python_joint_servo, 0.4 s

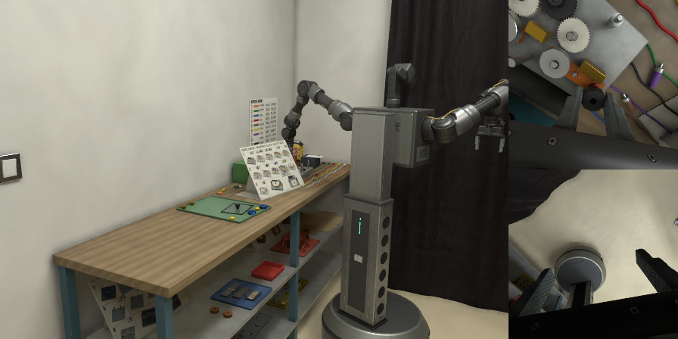R joints 123 28 -122 90 -74 29 148, 569 -274 256, 0 0 -100, 0 -100 0, 110. L joints -3 122 -92 101 5 21 -130, 60 737 83, 0 0 -100, -65 -76 0, 29. Torso joints 761. Base. Camera -1845 -1158 612, 63 75 -20, 76 -65 0
right.servo_j([2.149, 0.485, -2.137, 1.574, -1.299, 0.504, 2.584])
right.gripper.move(0.110)
left.servo_j([-0.048, 2.124, -1.608, 1.759, 0.087, 0.367, -2.272])
left.gripper.move(0.029)
torso.move(0.761)
base.move(0.000, 0.000, 0.000)

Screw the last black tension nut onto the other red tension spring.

right.servo_j([2.149, 0.483, -2.136, 1.573, -1.299, 0.505, 2.584])
left.servo_j([-0.049, 2.118, -1.606, 1.756, 0.087, 0.365, -2.275])
left.gripper.move(0.039)
base.move(0.000, 0.000, -0.001)
